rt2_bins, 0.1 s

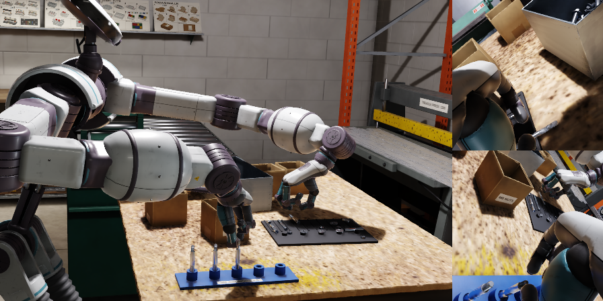R 539 -377 94, 19 2 -98, 35 93 8, 7, tips 24 39 133, 27 77 135, 9 55 93. L 726 61 39, 0 0 -100, 98 19 0, 7, tips 24 -38 133, 27 -78 135, 9 -54 93. Base. Camera 481 -1726 615, 1 98 -21, 100 0 4

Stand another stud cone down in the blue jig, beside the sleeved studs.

0 128 128 128 128 128 128 241 128 128 128 128 128 128 128 128 128 127 128 123 128 128 129 239 128 128 128 128 128 128 128 128 128 128 128 128
